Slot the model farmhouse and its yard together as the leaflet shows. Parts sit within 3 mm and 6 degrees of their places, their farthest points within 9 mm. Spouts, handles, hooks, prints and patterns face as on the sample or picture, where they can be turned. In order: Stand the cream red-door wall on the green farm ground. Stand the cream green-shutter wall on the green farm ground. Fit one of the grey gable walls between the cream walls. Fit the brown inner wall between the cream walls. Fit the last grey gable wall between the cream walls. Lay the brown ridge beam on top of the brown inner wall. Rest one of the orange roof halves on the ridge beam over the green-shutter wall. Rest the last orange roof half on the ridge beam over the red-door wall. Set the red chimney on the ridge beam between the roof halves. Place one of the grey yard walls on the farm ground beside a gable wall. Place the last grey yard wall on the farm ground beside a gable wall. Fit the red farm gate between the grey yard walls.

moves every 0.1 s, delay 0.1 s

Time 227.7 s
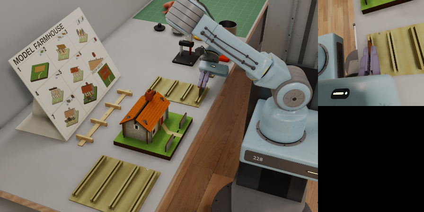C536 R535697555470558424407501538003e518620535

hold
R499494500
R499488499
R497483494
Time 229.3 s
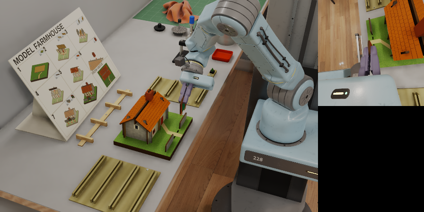C536 R514681505470558424407501537003e550597484

R490511479500500501500
R494512490
R498509496
R499505499
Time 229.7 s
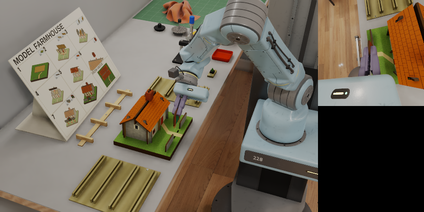C536 R510685497469558424407500538003e549600480

R499503500
hold
hold
hold
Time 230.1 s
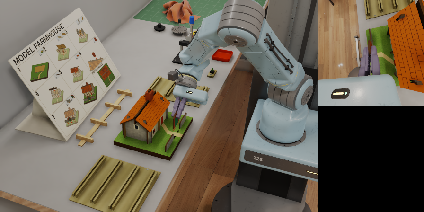C536 R510686496470558424407500537003e548601480

R501502500
R501504501
R500506501
R500508500
R500509500
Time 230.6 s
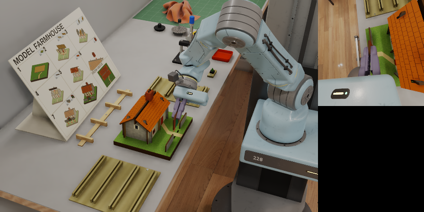C536 R510687497469558424407500538003e546602480

R500510500
R500509500
R500507500
R500505500
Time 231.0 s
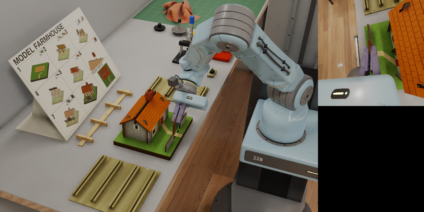C536 R510692497469558424407500538003e543605480

R500504500
R500503500
R500503500
R500504500
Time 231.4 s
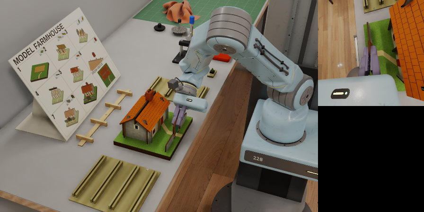C536 R510694497470558424407500537003e541606480

R500504500
R500506500
R500508500
R500507500
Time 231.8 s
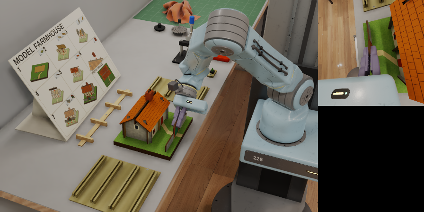C536 R510696497469558424407500537003e540607480

R499506500
R499507500500500499500
hold
R499504500
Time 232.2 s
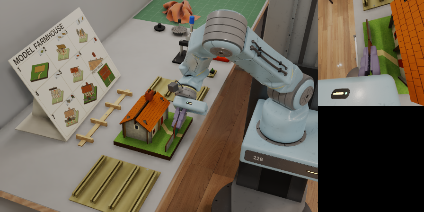C536 R510696497470558424407500537003e539608480

R499502500
R500501500
hold
hold
R500501501500500500511
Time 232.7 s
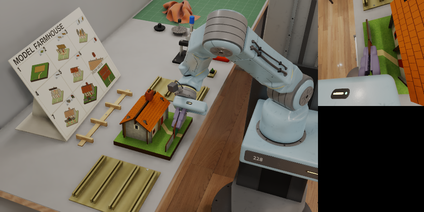C536 R510696497470558424407500537003e539608480

Re498504497
hold
hold
hold
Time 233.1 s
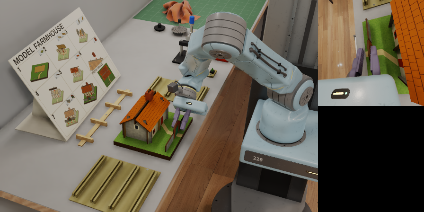C536 R510696497470558424407500537017e539609479

hold
R498495500
R498489501
R499481501
R501474502
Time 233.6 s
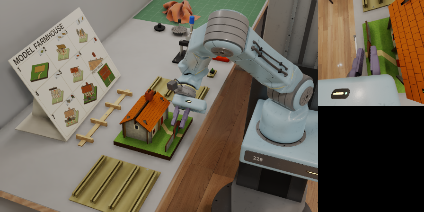C536 R510693497470558424407500537017e542605480

R505469509
R508468516500500500540
R509468520500500500540e520480513
R510468521500500500540e519481513
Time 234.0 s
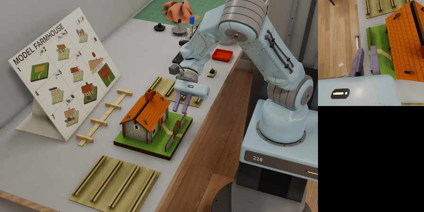C536 R512679502470558424407500537020e553595484

R509471521500500500536e519483514
R508474519e518485514
R506480514
R505486510
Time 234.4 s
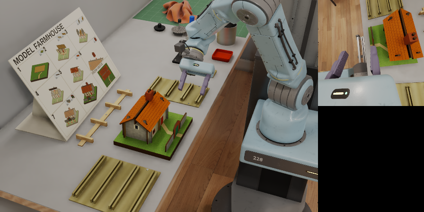C536 R516667511470558425407500537060e560588490

R502493505
R500497502
R500499500
hold
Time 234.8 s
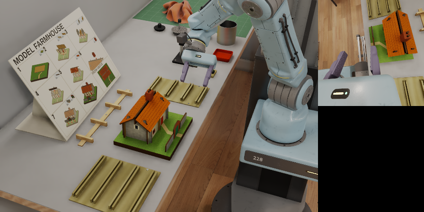C536 R517664513470558424407500537060e562587492

hold
hold
hold
hold
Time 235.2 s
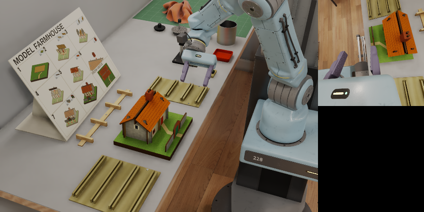C536 R517664513470558424407500537060e562587492

hold
hold
hold
hold
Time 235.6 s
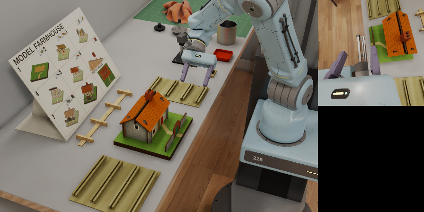C536 R517664513470558424407500537060e562587492

done
